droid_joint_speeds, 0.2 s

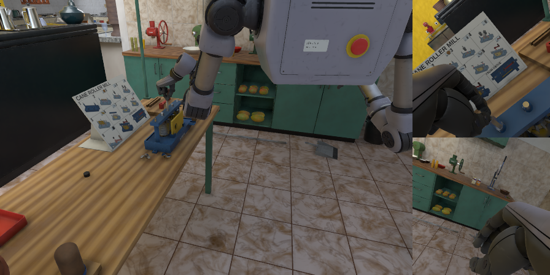R joints -8 17 135 0 -72 40, 459 -327 321, 38 15 -91, 86 -41 29, 14, tips 15 32 124, 22 61 125, 5 61 125, -11 40 66, -27 38 60. L joints 20 13 84 -25 -86 66, 539 470 215, 5 6 -100, -34 -94 -7, 0, tips 17 -43 121, 21 -50 124, 5 -45 63, -12 -43 56, -28 -40 50. Torso joints 563. Base. Camera -647 264 645, 88 0 -48, 1 -100 1

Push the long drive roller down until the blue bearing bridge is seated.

[0.01, 0.00, 0.00, 0.00, -0.01, 0.00, 0.86, 0.000, 0.000, 0.000, 0.000, 0.000, 0.000, 0.000, 0.000, 0.000, 0.000, 0.000, 0.000, 0.000, 0.000, 0.000, 0.01, 0.00, -0.01, 0.00, 0.00, 0.00, 1.00, 0.001, 0.014, 0.012, 0.003, -0.013, 0.017, 0.000, 0.000, 0.000, 0.000, 0.000, 0.000, 0.000, 0.000, 0.000, -0.001, 0.000, 0.000, 0.00]
